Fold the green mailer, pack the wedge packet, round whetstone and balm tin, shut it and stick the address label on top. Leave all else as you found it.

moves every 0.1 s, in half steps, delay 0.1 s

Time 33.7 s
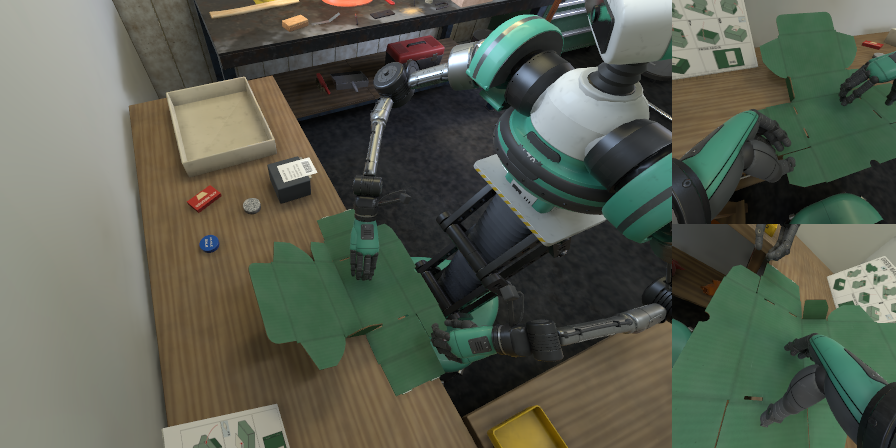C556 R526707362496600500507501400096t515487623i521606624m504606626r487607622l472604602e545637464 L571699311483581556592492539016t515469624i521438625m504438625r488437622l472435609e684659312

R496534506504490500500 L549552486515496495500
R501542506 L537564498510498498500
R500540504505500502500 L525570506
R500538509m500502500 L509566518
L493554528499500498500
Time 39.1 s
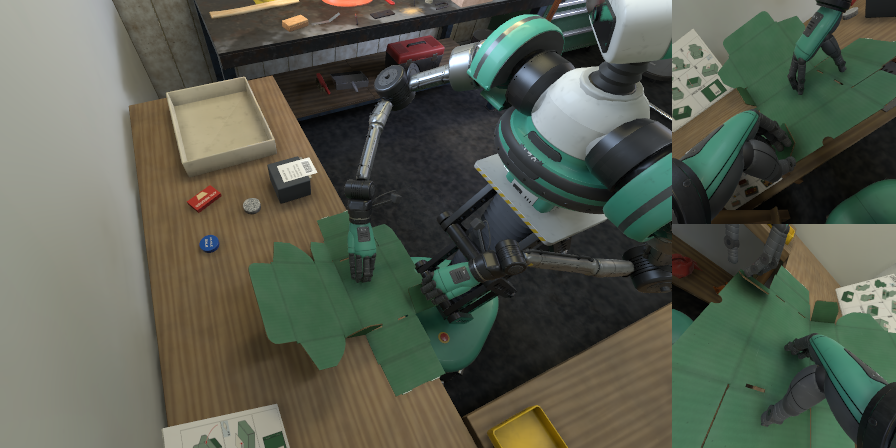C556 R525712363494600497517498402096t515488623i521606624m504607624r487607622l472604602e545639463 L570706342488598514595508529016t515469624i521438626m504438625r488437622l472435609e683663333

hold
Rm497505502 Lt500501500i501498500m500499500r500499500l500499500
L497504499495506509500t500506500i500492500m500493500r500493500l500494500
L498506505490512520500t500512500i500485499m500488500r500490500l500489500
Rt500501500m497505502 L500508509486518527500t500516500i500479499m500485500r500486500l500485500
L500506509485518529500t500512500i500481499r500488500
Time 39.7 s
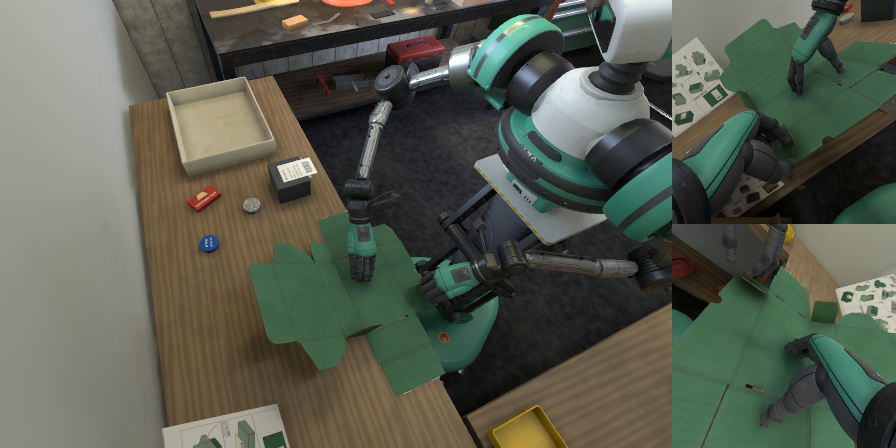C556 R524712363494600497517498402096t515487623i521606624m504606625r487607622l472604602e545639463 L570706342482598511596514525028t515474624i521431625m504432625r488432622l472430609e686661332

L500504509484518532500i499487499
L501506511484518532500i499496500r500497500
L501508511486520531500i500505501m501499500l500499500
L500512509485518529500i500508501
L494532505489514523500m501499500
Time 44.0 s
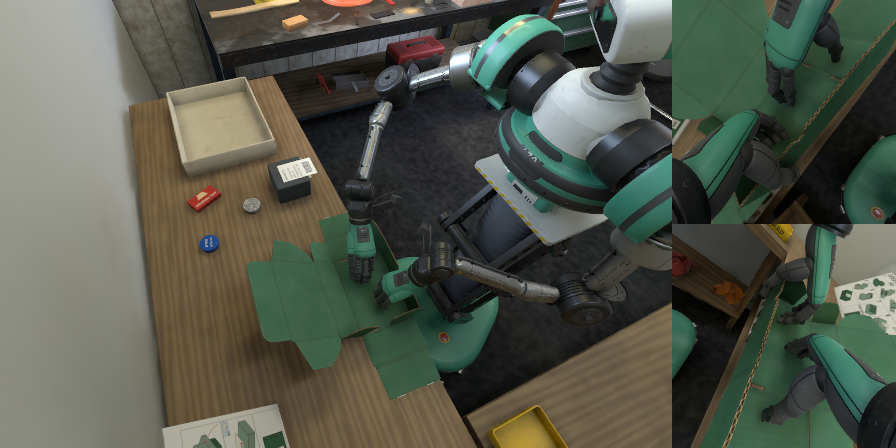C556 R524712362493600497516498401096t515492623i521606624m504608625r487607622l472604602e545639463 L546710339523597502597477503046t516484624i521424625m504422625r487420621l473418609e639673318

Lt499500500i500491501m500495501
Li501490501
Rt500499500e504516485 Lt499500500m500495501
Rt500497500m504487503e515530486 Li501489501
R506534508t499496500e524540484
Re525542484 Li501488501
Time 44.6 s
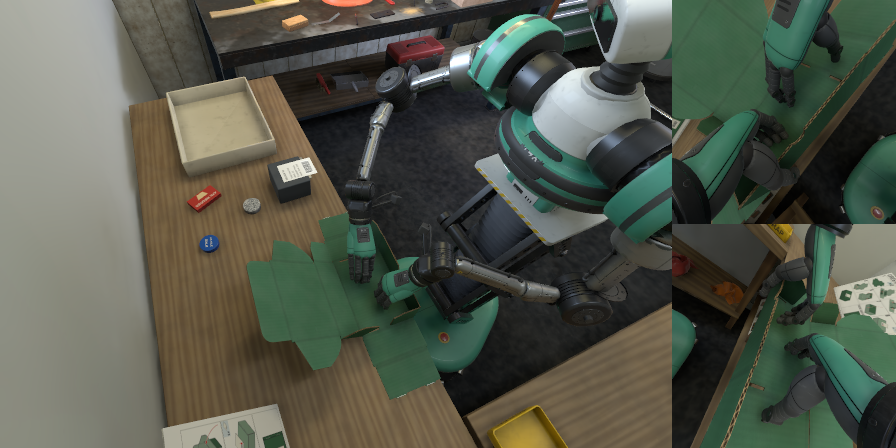C556 R524712362493600497516498401096t516491623i521606624m504608625r487607622l472604602e546641463 L547710339523597502597477503048t515485624i521423625m504421625r487420621l473418609e640673318

Lm500495501
Lt499500500
Rm504488503 Lt499500500i501487501
Lt500500499m500495501
Lt500499500
Lt500499500i501486501
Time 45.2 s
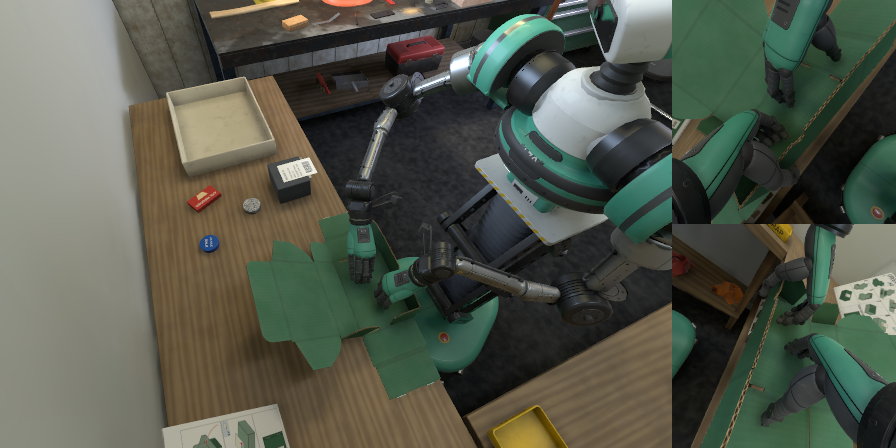C556 R524712362493600497516498401096t515488623i521606624m503607625r487607622l472604602e550645462 L547710339523597502597477503049t515486624i521423625m504421625r487420621l473418609e640673318

Lm499494501
R503524512t500503501i500497501m503491502r500497500l500498501
R502490513512500497500t500508501i500491501m501489500r500491500l500494503 Li502485500
R495458513506506495500t500511501i500489501m501487500r500488500l500492504 Lm500495501
R480442514498518490500t500512500i500487500m500489499r500488500 Li502484500
R470452521491528486500t500512500i500489500m499491500r500488500l500496502
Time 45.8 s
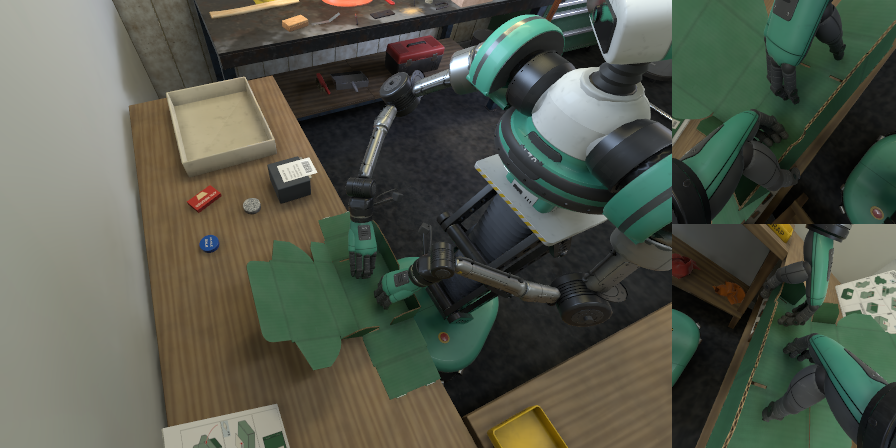C556 R525711364494600499515500401091t515493624i521599626m505599626r488601622l472601604e550644465 L547710339523597502597477503050t515486624i521423625m504421625r487420621l473418609e640673318

R466476525486532485500t500512500i500488500m500488500r500488500l501493503 Li502483501
R464490526483534484500t500514500i500488500m500488500r500488500l501488503 Lt500498501
R462498527485534483500t500512500i500488500m500488500r500488500l501484502
R460498528485534483500t500511500i500488500m500488500r500488500l500487501 Li502482500
R462498527483534484500t500509500i500488500m500488500r500488500l500490500
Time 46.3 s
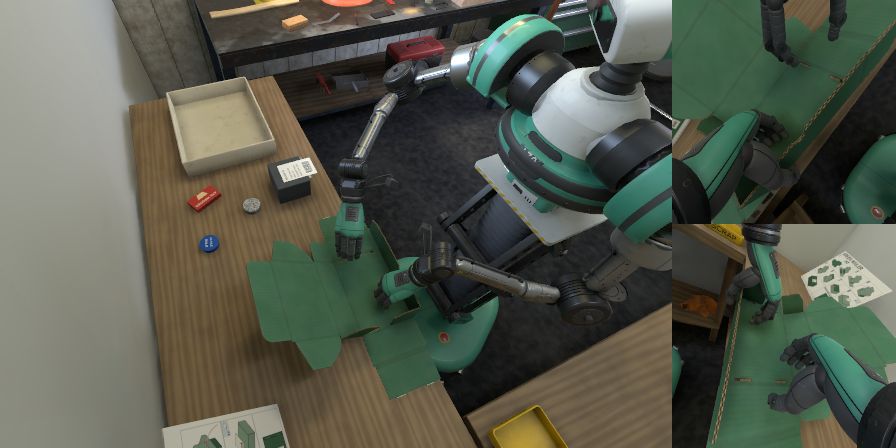C556 R517702370505599487487488402051t515514624i521579625m504581625r488580622l473584610e553640473 L547710339523597502597477503050t515486625i521422625m504420625r487420621l473418609e640673318

R462500527483534484500t500509500i500488500m500488500r500488500l500489500 Lt499498500
R462500527485534483500t500509500i500494500m500489500r500495500l500490500 Lt499498499
R462500527485534483500t500509500i500494500m500495500r500495500l500490500 Li501481500
R464500526483534484500t500503500m500496500r500496500l500495500
R464500526484534485500t500504500
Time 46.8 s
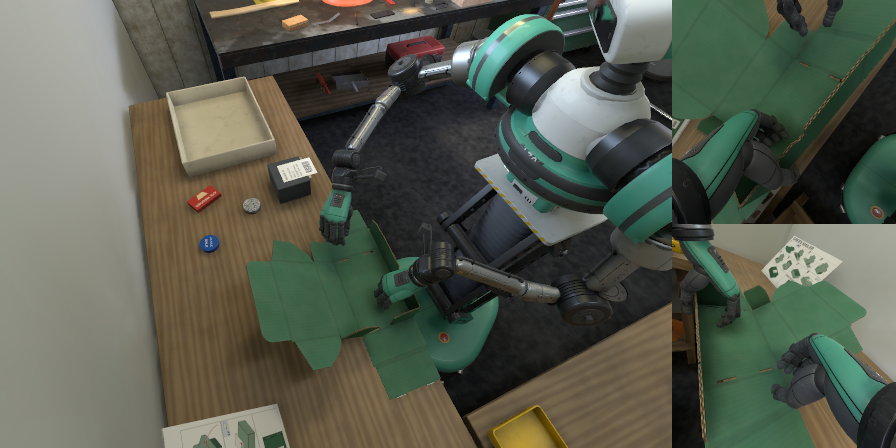C556 R509700376513595471457479412022t515527624i521565626m504564625r488567622l473568610e557639479 L547710339523597502597477503049t515485624i521422625m504420625r487420621l473418609e640673318

R464498526484534485500t501508497i500495498m500496499 Lm499496502
R465498528485534483500t502522493i499488496m500493498 Li502480500
R465500528483534484500t500503499i500498499m500499499
R464500526483534484500t499494503i500504502m500502501
R464500526483534484500t499489504i501507502 Li502479499
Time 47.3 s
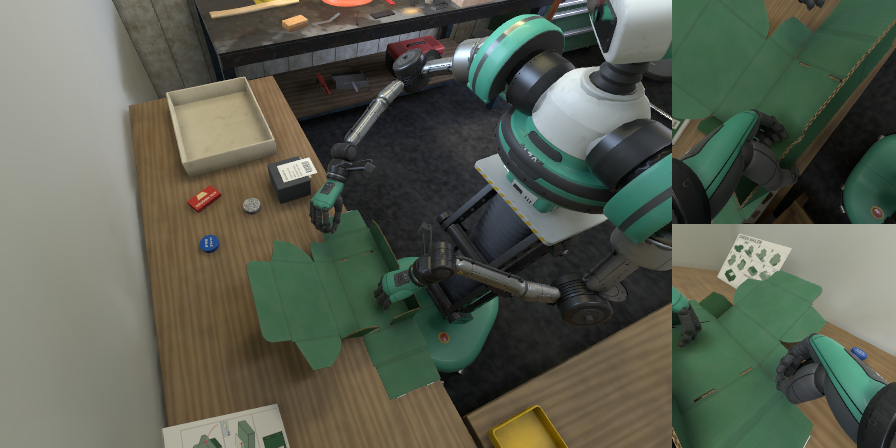C556 R501699383514587453430475433000t516543621i520555623m504559624r488563622l473565610e560637484 L547710339523597502597477503049t515485624i521422625m504420625r487420621l473418609e640673318

R463502524485534483500
R456508519486534485500t500498500 Lt500500501i502478499m500496501
R447522505487530486500
R435540480491520491500
R433552457 Lt500499500i502478499m500497502
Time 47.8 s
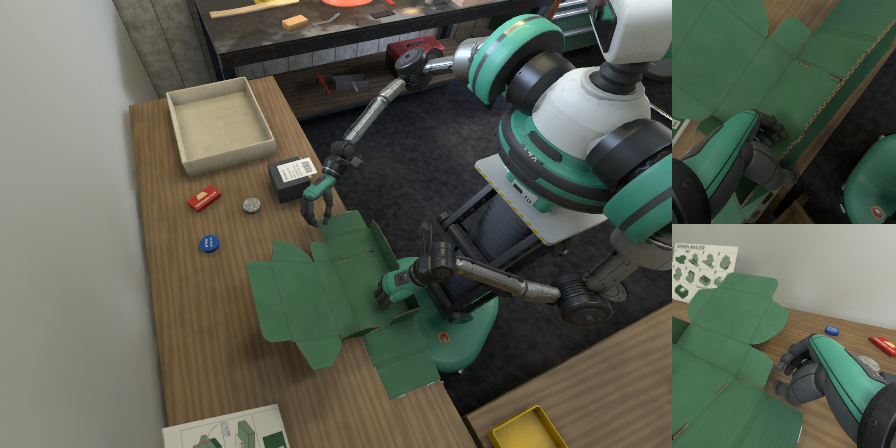C556 R493699388510579440413478456015t515532624i521562625m504562625r488563622l473565610e562638484 L547710339523597502597477503050t515486625i521422625m504420625r487420621l473418609e640673318

R451548439
R476534436 Li502478499
R504514443 Li502477499m499498502
R519496456502498504500
R533482476503494505500 Lt499498499
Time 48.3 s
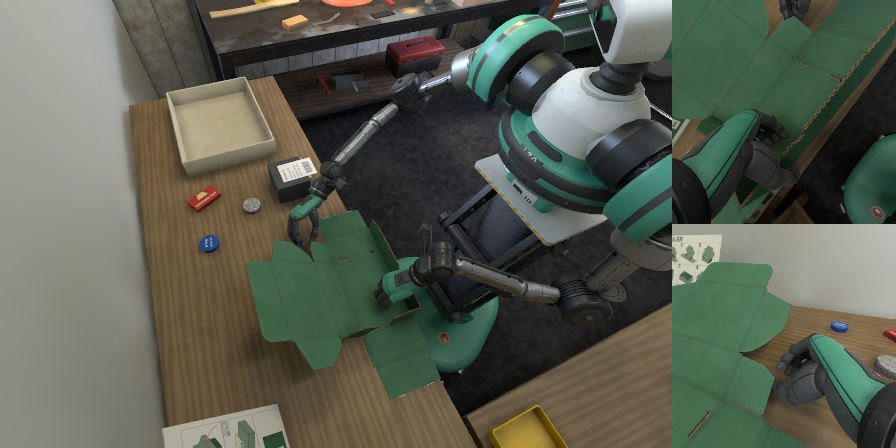C556 R483708375509577437410480462016t514531624i521562625m504562625r488563622l473565610e557648470 L547710339523597502597477503050t515486625i521422625m504420625r487420621l473418609e640673318

R541474489505492506500t502500500
R550478494508490507500t504500501 Li502476498
R554482492509490509500t504499501 Lt500499500
R554484488509490509500 Li502475498
R553488481511492510500
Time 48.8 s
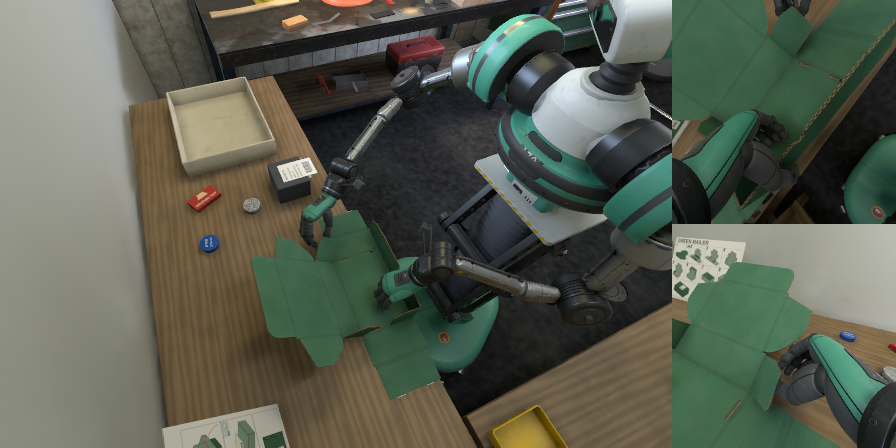C556 R494702372508580441414475455015t515532624i521562625m504562625r488563622l473565610e560646475 L547710339523597501597477503049t515485624i521422625m504420625r487420621l473418609e640673318

R551490471518494514500t502499500
R549494463526496517500t500499500 Lm500498501
R543498455530500517500t499500500 Li503479499
R535502448532504516500 Li503480500
R526510443534508515500 Li503481500
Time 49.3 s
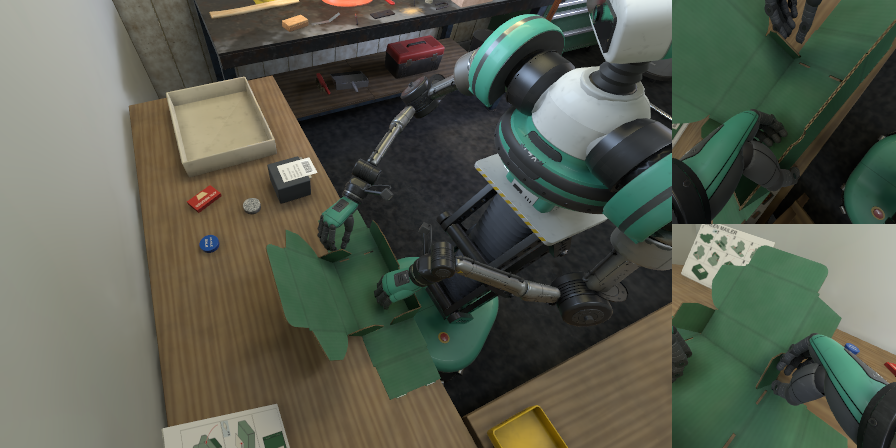C556 R507700367499590456419474448016t516531625i521562625m504562625r488563622l473565610e570655473 L547710339522597502597478503051t515485624i521418625m504420626r487420621l473418609e640673318

R519520442534510515500i500501501 Lt499500501i503482500
R508528443531510514500 Li502482499
R498534445526510512500
R490536456516506506500 Li502483499m500499500
R487534468509502500500 Lt500498500
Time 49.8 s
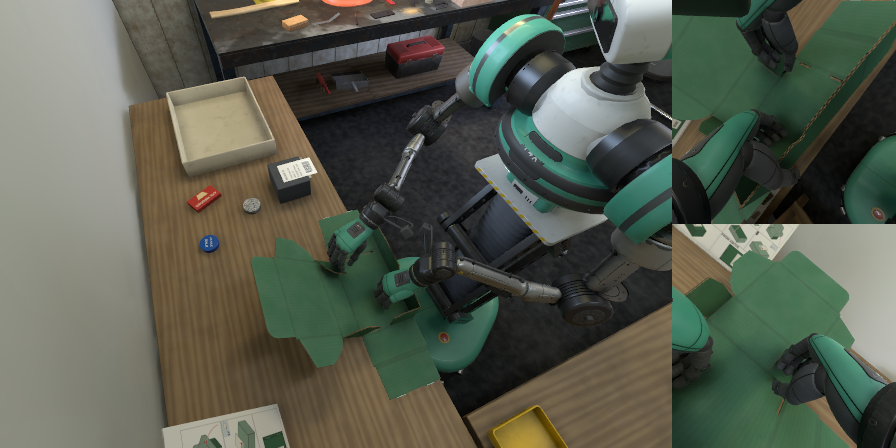C556 R511705355486597481417478448016t516531625i521562626m504562625r488563622l473565610e574666454 L547710339522598502598478503053t515487625i521418626m504420626r487420621l473418609e640673318

R490522483 Li502484499
R494510492
R495504498500500500500 Lt500497499m500499499
R497500499 Li502485500
R509482500
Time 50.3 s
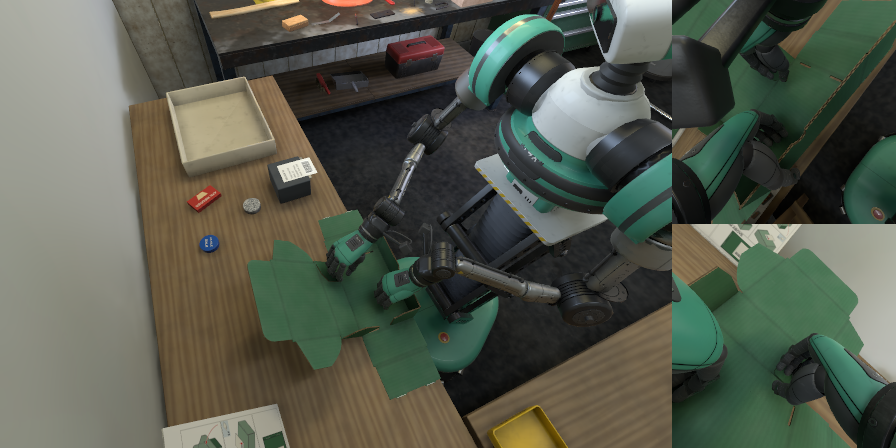C556 R510709351485598485417479448016t516531625i521562626m504562625r488563622l473565610e573667448 L547710339522597502597478503052t515486625i521419625m504420626r487420621l473418609e640673318

R519460502i499501500e500496513 Li501486500m500501500
R521442508e496494520
R517434512
R514430515i501500500 Lt499499500i501486500
R510434515
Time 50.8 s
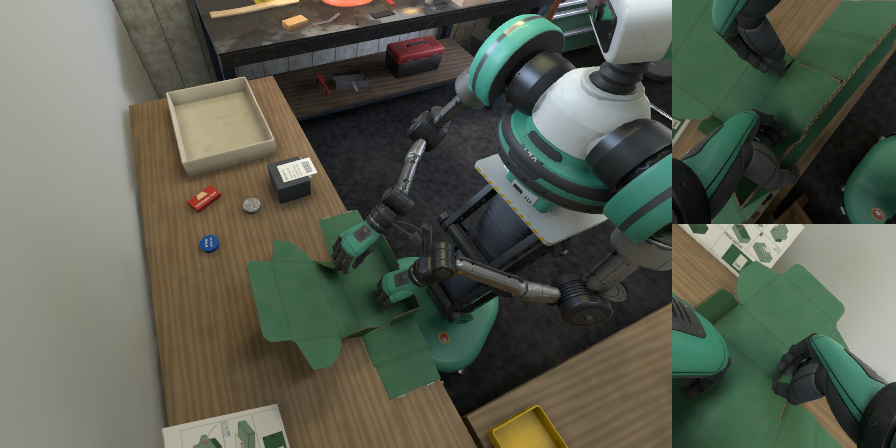C556 R515698352485598485417479449016t516531625i520563626m504562625r488563622l473565610e573666451 L546710339522597502597478503050t515485624i521419625m504420625r487420621l473418609e640673318

R504460509 Lt499500500i502487500
R499486503 Lt500500501i502487501
hold
Li501488501
hold
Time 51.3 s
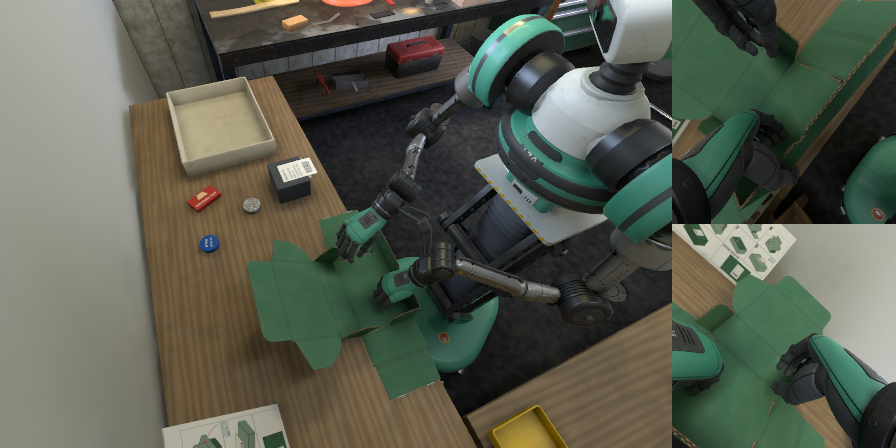C556 R517689355485598485417479448016t516531625i521563626m504562625r488563622l473565610e572666453 L546710339522598502597478503052t515487624i521420625m504420625r487420621l473418609e640673318

Lt500498500
R495504498
R494506496
R494506496 Lt500497500i501488500
hold
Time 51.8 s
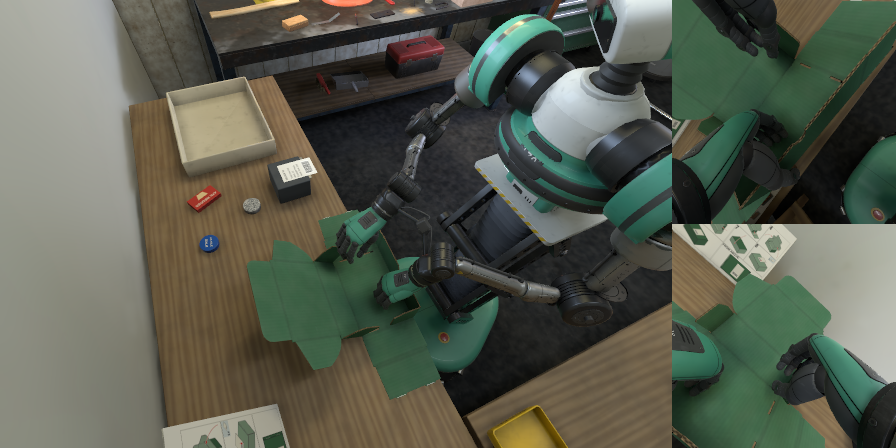C556 R516689354485598485417479448016t516531625i521563626m504562625r488563622l473565610e572666453 L546710339522598502597478503052t515486625i521420626m504420625r487420621l473418609e640673318

R495502498 Li501489500
Li501489501
hold
R501504511502498499500t499497500i500502500m500503500r500503500l500502500
R518506547504488498500t499491500i500508500m500509500r500509500l500508500 Li501490501
R533510584507478497500t499486500i500513500m500514500r500510500l500511500
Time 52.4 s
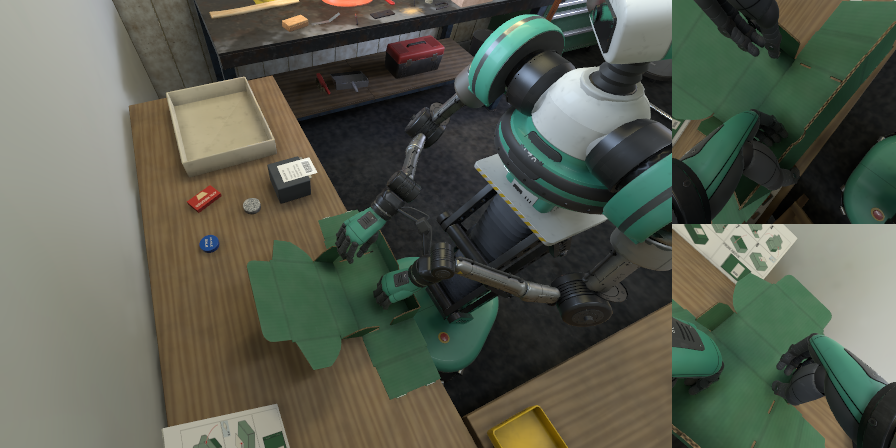C556 R517689356485598485417480447019t515530625i521564626m504564625r488564622l473566610e572666453 L546710339522597502597478503051t515486625i521420626m504420625r487420621l473418609e640673318

R541510605507472497500t500486500i500514500m500514500r500511500l500513500
R542510606506470495500r500510500l500510500
R542510606508470494500
R544510606509472496500e499374620
R545514605509476496500
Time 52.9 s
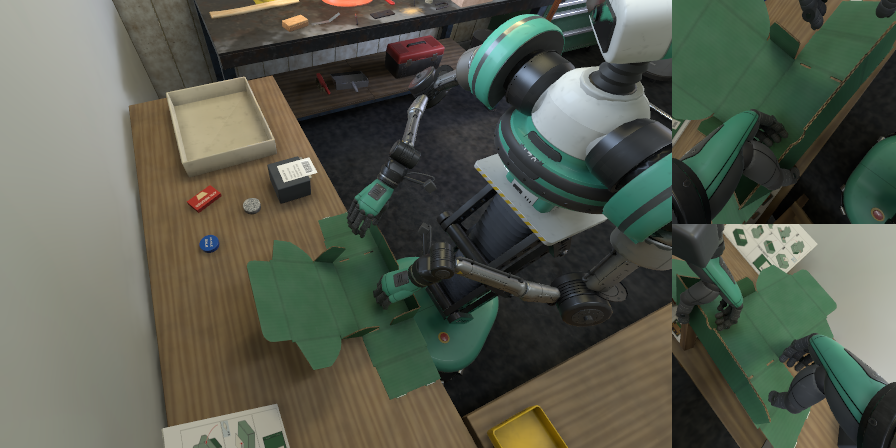C556 R528691381491599488432485428049t515515625i521579626m504579625r488579622l473582610e576650482 L546710339522597502597478503050t515486625i521420626m504420625r487420621l473418609e640673318

R549524594510484493500
R552546564509504491500 Lt501498499
R550566530511522490500
R535576494510534489500
R512568474511528490500 Li501490500
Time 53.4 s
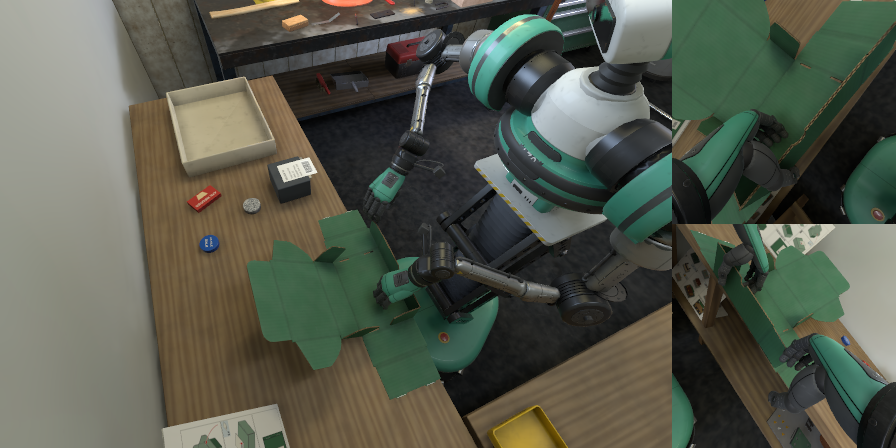C556 R540699398495600495433493426049t515515625i521579626m504579625r488580622l473582610e579630498 L546710339522597502597478503049t515485624i521420626m504420625r487420621l473418609e640673318

R486548471509510491500
R462518480505490496500 Lt500500501
R454504491502472499500m500501500
R457502494500462500500 Lt500500501
R461500492500458500500
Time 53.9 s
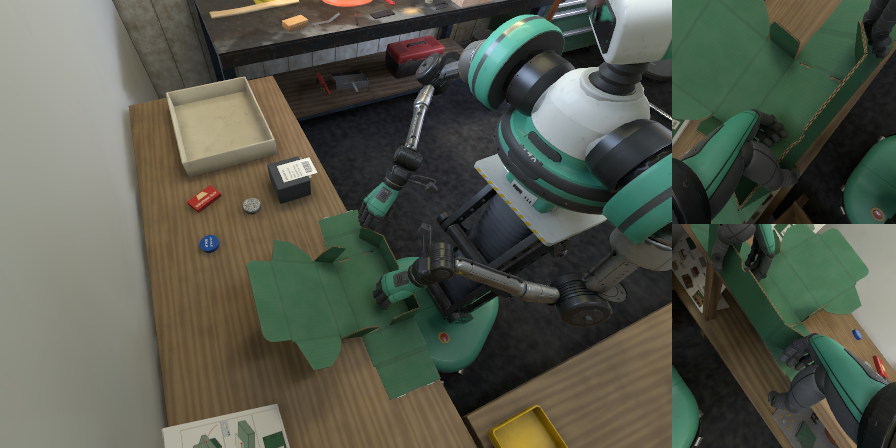C556 R537709394500600500433500426049t515515625i521579626m504579625r488580622l473582610e581644490 L546710339522597502597478503050t515486624i521420625m504421625r487420621l473418609e640673318

R462498489499460498500
R463498487499460498500 Lt500499500i501491501
R464500484499458498500 Li501492502
R468500480500458500500m500502500
R471500476500458500500
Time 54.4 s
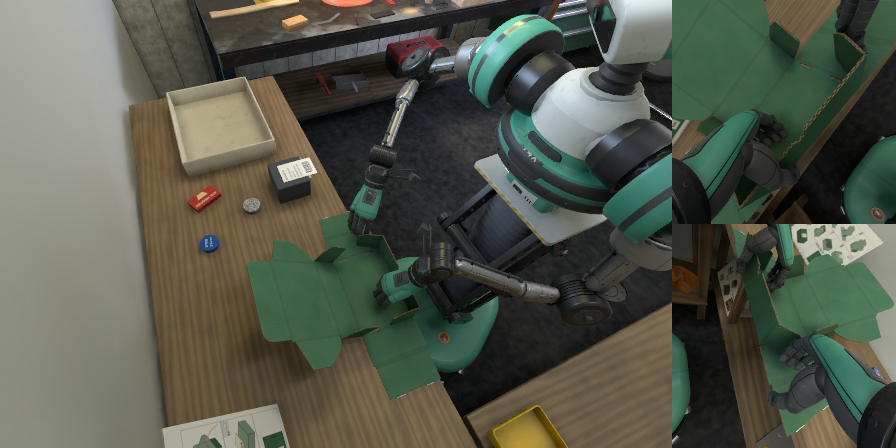C556 R528708391500600500464500407050t515515625i521579626m504579625r488580622l473582610e569638488 L546710339522597502597478503051t515486624i521420625m504421625r487420621l473418609e640673318

R476500474502458499500
R476502474501458497500 Lt500498500
R480502472499458498500
R482502467500458500500
R487500458500458500500m501500500
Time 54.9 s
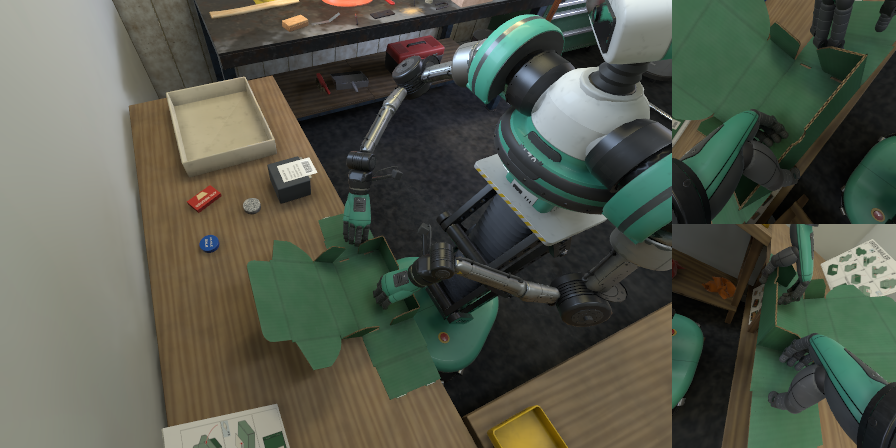C556 R523708384500600500499500400050t515515625i521579626m504580625r488580622l473582610e560641480 L546710339522598502597478503050t515486624i521421626m504421625r487420621l473418609e640673318

R497500451500462500500
R511500448501476497500m500499500
R527500450502490495500
R541500456503500492500
R548502466502502490500i499501499
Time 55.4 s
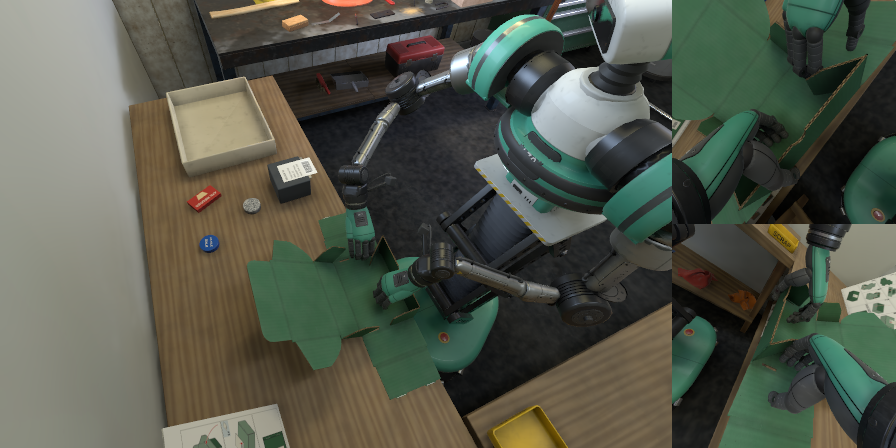C556 R526708373502600501521500402050t515515625i521579626m504580625r488580622l473582610e555647469 L546710339522598502597478503050t515486624i521421626m504421625r487420621l473418609e640673318

R552504480502500490500 Lt500498500
R544504490 Li501490500
R525502497i500501500
R500496500
R475476499 Lt499497500
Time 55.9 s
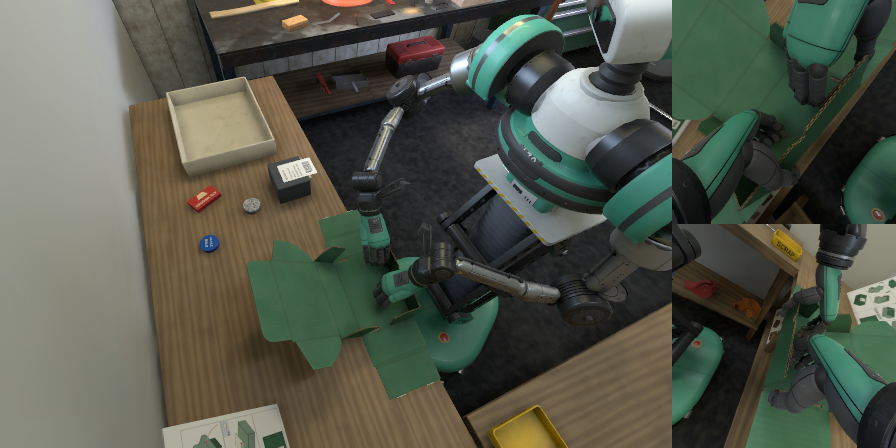C556 R536708369507600502520500402050t515515625i519579625m504580625r488580622l473582610e556649468 L546710339522598502597478503051t515487624i521420625m504421625r487420621l473418609e640673318

R455452499500500500500i502501500 Li501492501
R445436502
R449430504
R455424504
R464430504
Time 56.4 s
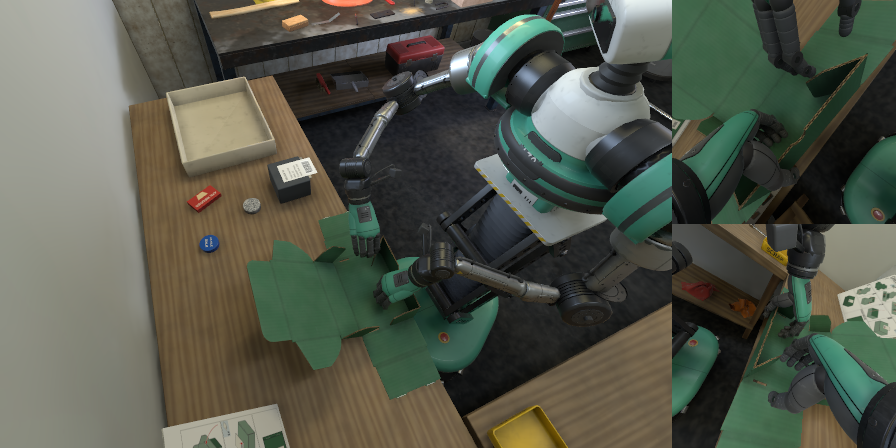C556 R526695370507600501520500402050t515515625i521580625m504580625r488580622l473582610e552645467 L546710339522597502597478503050t515486624i521420625m504421625r487420621l473418609e640673318

R479458501i500499501
R489486501
Ri500499500 Lt500498500
hold
hold
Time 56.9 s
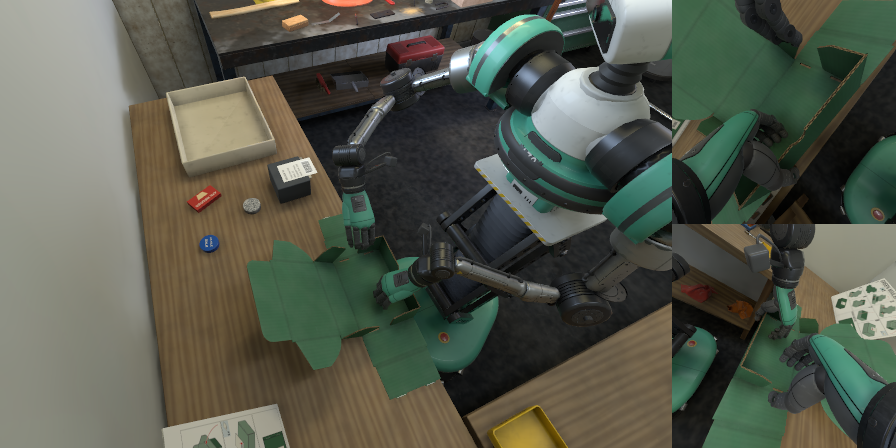C556 R523687371507600501520500402050t515515625i521579626m504580625r488580622l473582610e550642467 L546710339522597502597478503050t515486624i521420625m504421625r487420621l473418609e640673318

Li501493501
Lt501498500
R491502495498500505500t500505500i500495500m500495500r500495500l500497499 Li501493501
R483504493493498519500t500511500i500489500m500489500r500489500l500491500 Li501493502
R475504490490496531500t500509499i500496500m500498500r500494500l500494500
R472504487490494536500t500501500m500499500r500499500l500499500 Lt500499501
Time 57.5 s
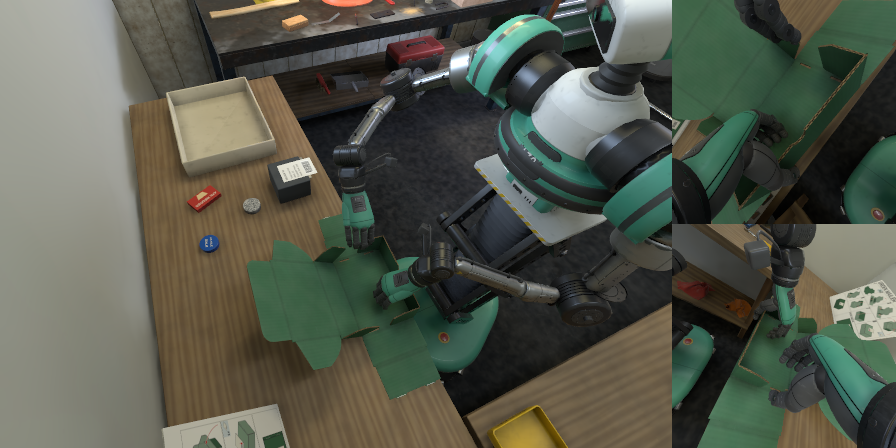C556 R522687370502600500521499402041t515519625i521575625m504575625r488575622l473578609e550642467 L546710339522597502597478503050t515485624i521420625m504421625r487420621l473418609e640673318

R472504487489494536500t500503500i500497500m500497500r500497500l500497500
R473506486489494536500t501511498i500493499m500495499l500496500
R472508487489494536500t500501500i500499500m500499500r500498500l500499500
R470508488490494536500t500503499i500499500m500499500r500499500l500497500 Lt500498500
R470508488490496536500t501513496i499493498m500495499
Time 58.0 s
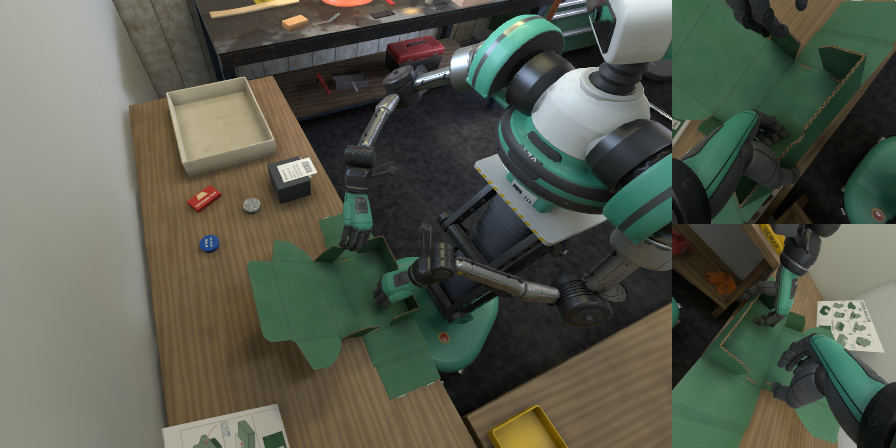C556 R514688367471595490526498403025t516529624i521568625m504570625r488569622l472572609e553643470 L546710339522598502598478503050t515486625i521421626m504421625r487420621l473418609e640673318

R472506487489496536500t500498500i500499500m500499500l500499500
R472516487489496532500t500502500i500499500m500499500l500499500 Lt500498499i501492500
R468538489491496524500t499490503i500504502
R467556487496498515500t499495501
R470562488499498507500i500501500 Lt500499500
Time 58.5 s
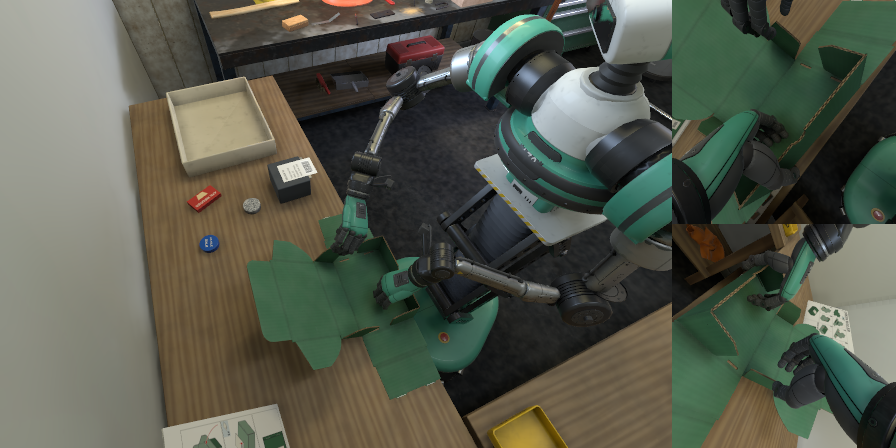C556 R507690364447583482529497404023t515530623i521567625m504569625r488569622l472571609e556645472 L546710339522598502597478503050t515485625i521421626m504421625r487420621l473418609e640673318

R478560491
R482554495
R489542496 Lt500499500
R492522497
hold
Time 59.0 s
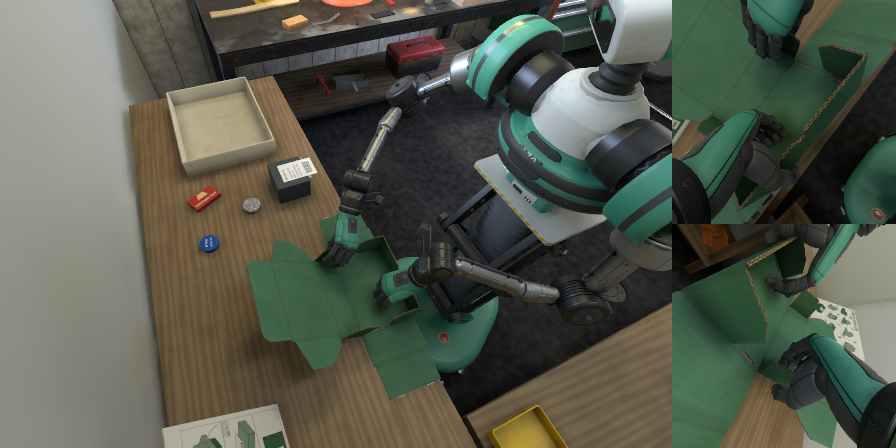C556 R502704362444580480530498405028t515525624i521568625m504569625r488569622l472571609e556649467 L546710339522597502597478503050t515486624i521420625m504421625r487420621l473418609e640673318

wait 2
R497502499
hold
R500502500
hold
Lt500499501i500492502
hold
